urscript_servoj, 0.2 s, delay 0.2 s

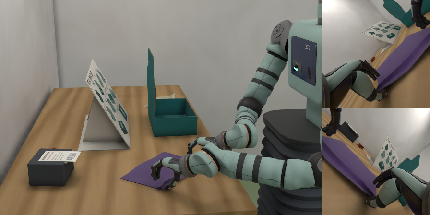R joints 35 -2 -62 82 23 -148 157, 425 -10 23, 32 -28 -91, 69 -59 42, 35, tips 12 15 105, 18 62 105, 3 63 105. L joints 26 32 -29 87 67 -35 -13, 550 136 23, 32 -28 -91, -69 59 -42, 36, tips 12 -14 104, 17 -62 105, 4 -63 105. Torso joints 283. Base. Camera 653 1223 600, -8 -95 -30, -100 9 0
servoj([0.6028, -0.0426, -1.0823, 1.4251, 0.4006, -2.5873, 2.7364]) # right
rq_move(144) # right
set_thumb([0.012, 0.015, 0.105]) # right
set_index([0.018, 0.062, 0.105]) # right
set_middle([0.003, 0.063, 0.105]) # right
servoj([0.4495, 0.5602, -0.5000, 1.5123, 1.1642, -0.6084, -0.2353]) # left
rq_move(142) # left
set_thumb([0.012, -0.014, 0.104]) # left
set_index([0.017, -0.062, 0.105]) # left
set_middle([0.004, -0.063, 0.105]) # left
set_torso([0.283])
set_base([0.000, 0.000, 0.0000])

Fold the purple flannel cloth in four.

servoj([0.5973, -0.0628, -1.0615, 1.5218, 0.4923, -2.7483, 2.7675]) # right
rq_move(147) # right
servoj([0.4108, 0.6073, -0.4527, 1.6494, 1.1230, -0.6966, -0.1050]) # left
set_thumb([0.013, -0.015, 0.105]) # left
set_middle([0.004, -0.062, 0.105]) # left
set_torso([0.282])
